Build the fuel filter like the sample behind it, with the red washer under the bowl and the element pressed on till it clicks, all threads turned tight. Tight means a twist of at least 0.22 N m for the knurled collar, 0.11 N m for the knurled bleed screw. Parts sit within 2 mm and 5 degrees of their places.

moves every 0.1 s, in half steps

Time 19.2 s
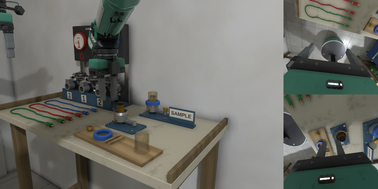C514 R470547428500600500567499574032e495468340 L387514431500600500585500448110e296471448

R429526442500438500500e511508488
R451546459499458501500e504520501
R472556478499478501500
R488550489499490501500
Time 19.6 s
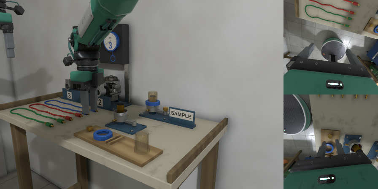C514 R459556419500600500538500592032e497470339 L387514431500600500585500448110e296471448

R496532496
R500520497
R500508497
hold
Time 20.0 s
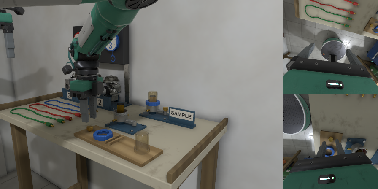C514 R459561419500600500537500593032e497473340 L387514431500600500585500448110e296471448

hold
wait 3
R501512499
R501526499
R500532500
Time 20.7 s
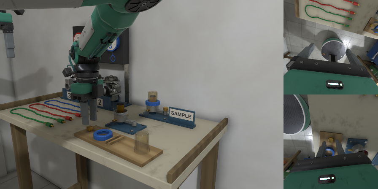C514 R459564418500600500537500593032e497475340 L387514431500600500585500448110e296471448

R500528500
R500520497
R500512497
hold
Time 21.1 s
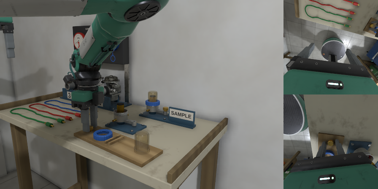C514 R459569419500600500537500593032e496478341 L387514431500600500585500448110e296471448

R499500499
R499498499501500499468
hold
hold
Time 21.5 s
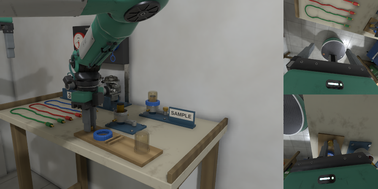C514 R459570419500600500537500593018e496478341 L387514431500600500585500448110e296471448

hold
hold
hold
R500484497
R500466497
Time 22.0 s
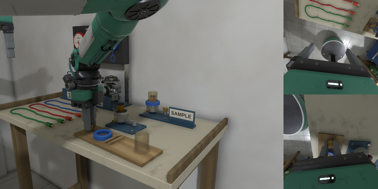C514 R459567419501600500537500593018e496477341 L387514431500600500585500448110e296471448

R499442499
R501422499500498500500
R513416501500482500500e502460486
R527424505499462501500
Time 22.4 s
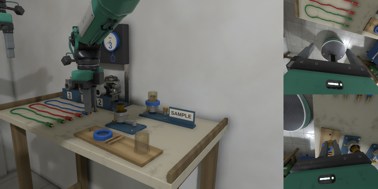C514 R461552419500600501528499596018e497470338 L387514431500600500585500448110e296471448

R546448511499436501500
R565472515500414500500
R572484516500404500500
R572486516500400500500e504514498
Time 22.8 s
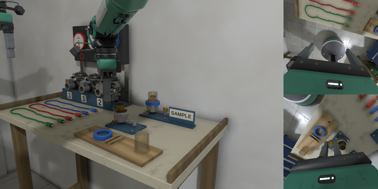C514 R475545423500600500465500594018e499470335 L387514431500600500585500448110e296471448

R572484516501400501500e503512500
R572486516501402501500e503518500
R567498514501408499500e499518507
R557514514501418499500
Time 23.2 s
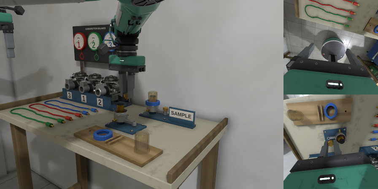C514 R490544426500600500412500548018e500473334 L387514431500600500585500448110e296471448

R537538509500444500500
R519558503500470500500
R506552500501488499500
R500536497
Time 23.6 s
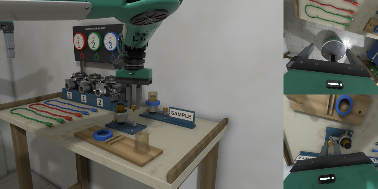C514 R494555427500600500404500529018e500480336 L387514431500600500585500448110e296471448

R497522497
R499512499
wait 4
R500498497
hold
hold
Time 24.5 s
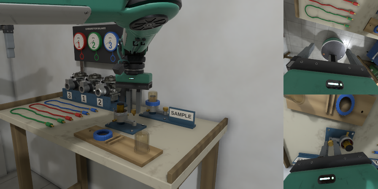C514 R494558427500600500404500529018e500481336 L387514431500600500585500448110e296471448

hold
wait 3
R499508499
R499518501
R499524501
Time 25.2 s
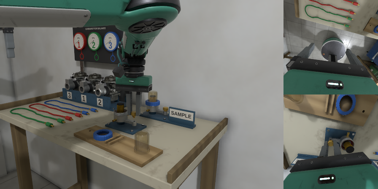C514 R494561428500600500404500529018e500483336 L387514431500600500585500448110e296471448

R499522499
R500514497
R500506497
R499502499
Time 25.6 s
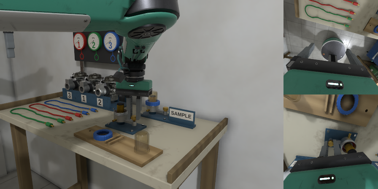C514 R494563428500600500404500529018e499485337 L387514431500600500585500448110e296471448

hold
hold
R499502499500530500500
R499502499500564500500
R499502499501590499500e495494509 Le503500500
